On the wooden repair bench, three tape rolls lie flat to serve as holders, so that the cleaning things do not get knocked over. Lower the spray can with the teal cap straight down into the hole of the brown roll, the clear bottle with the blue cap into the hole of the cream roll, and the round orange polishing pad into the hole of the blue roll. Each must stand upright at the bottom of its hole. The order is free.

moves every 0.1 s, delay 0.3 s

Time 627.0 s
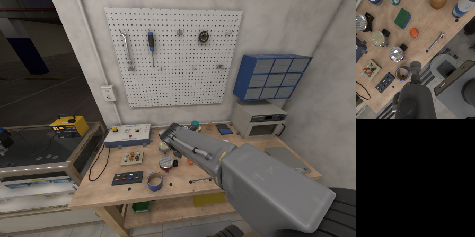C534 R506613350521588543588503452040e535540257

hold
R499502503501499502500
R497506508504499506500
R495512516508498512500
R494518524511496518500
R494521529514495521500
R496522530516495521500
R498518525513497516500
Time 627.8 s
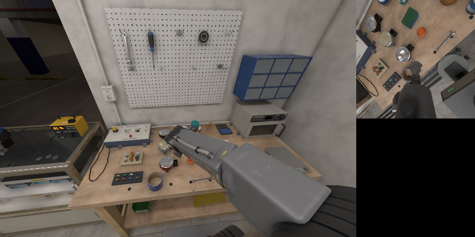C534 R504616355508586550587518455040e535540258

R500513517508499508500
R501510512505500504500
R502509511503500503500
R502510512502499502500
R504513515500500500500
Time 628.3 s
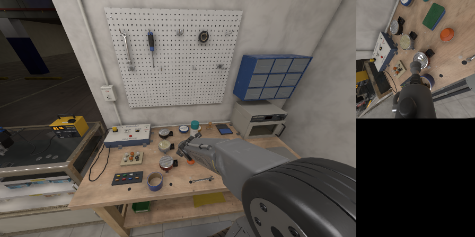C534 R502626368483572567581549467040e533539267

R509518520494502498500
R516523521487503494500
R521522518481502493500
R524521513477502494500
R524523511475502493500
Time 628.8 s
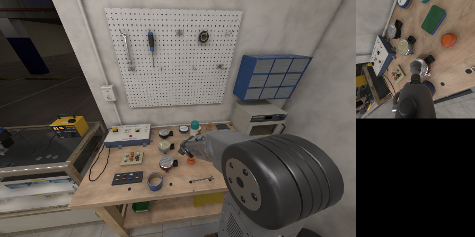C534 R505633376483573566580549466040e530540279

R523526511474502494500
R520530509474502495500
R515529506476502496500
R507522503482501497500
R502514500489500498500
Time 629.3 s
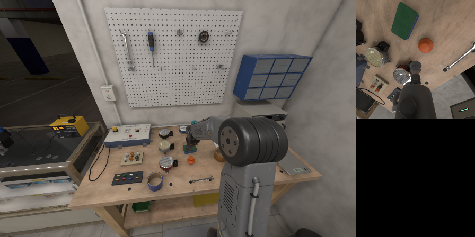C534 R518648384496597524582516446040e536546302

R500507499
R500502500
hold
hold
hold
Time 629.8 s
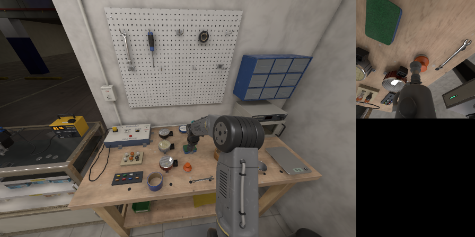C534 R521657385500600500582500443040e538556317

R498500496
R495500491
R491500482
R487500475
R486499472
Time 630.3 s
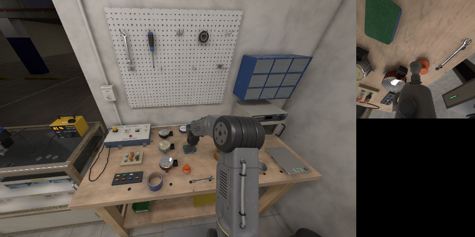C534 R521657384500600500582500443040e538555316

R486500473
R490500480
R494500488
R497500495
R499500498
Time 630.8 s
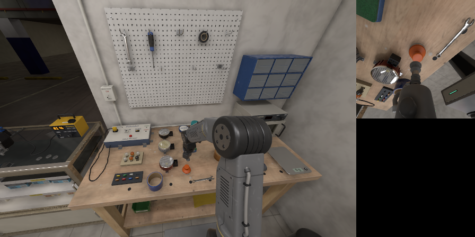C534 R514657371500600501582500443040e535550309

hold
hold
R500504501500500500460
R500509500
R500514500
R500518500
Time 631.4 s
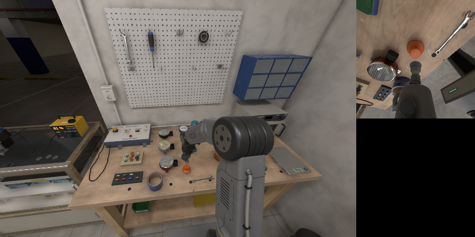C534 R513657368500600500582500443040e534549307

R500518500
R500515500
R500511500
R500509500
R500507500
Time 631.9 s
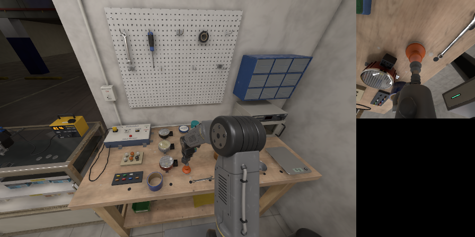C534 R513665368500600500582500443000e534552312

R500505500
hold
hold
R500495500
R500487500
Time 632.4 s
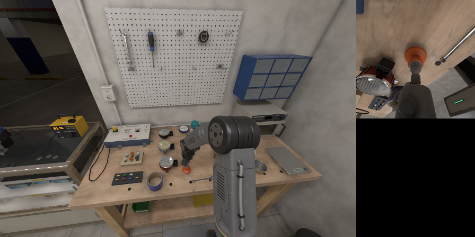C534 R513669368500600500582500443000e534554315

R499474499
R496465498
R486464493
R475468488
R465479483499500500500
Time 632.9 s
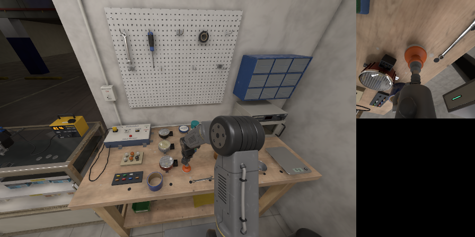C534 R512663368500600501582500443000e534551311

R460491480
R456498479
R456502478
R456503478
R457503478
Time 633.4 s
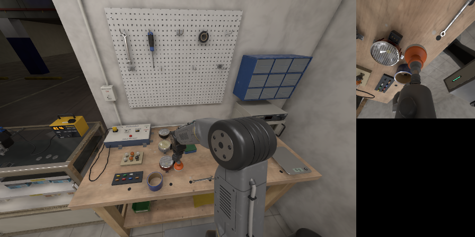C534 R497649361500600500582500443000e530546300

R460503480
R464502482
R474502487
R485501492
R493500497
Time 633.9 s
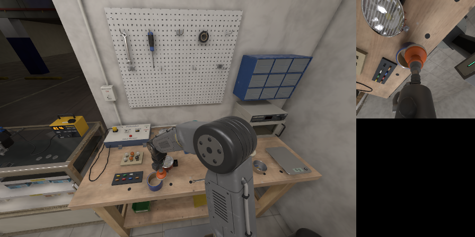C534 R473651349500600500582500443000e522547301

hold
hold
hold
R500503502
R500507505
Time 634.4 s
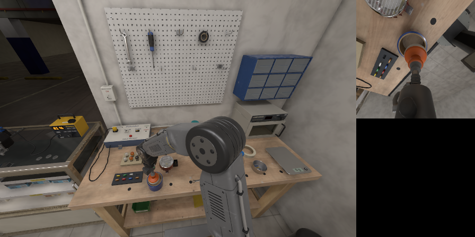C534 R465651345500600500582500443000e519548302

R500511508
R501515508
R501519505
R500521502
R500522500
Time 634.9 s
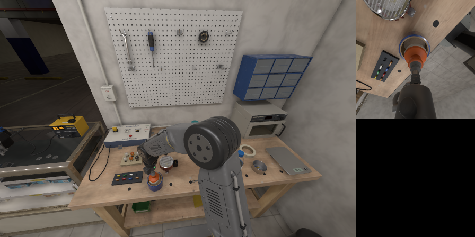C534 R465655348500600500582500443000e518549305

R500520499
R500516499
R500512500
R500509500
R500506500500500500530
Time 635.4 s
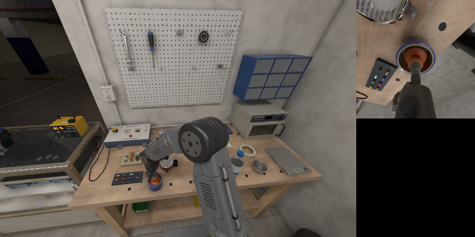C534 R465666348500600500582500443000e514554311

hold
hold
hold
hold
hold
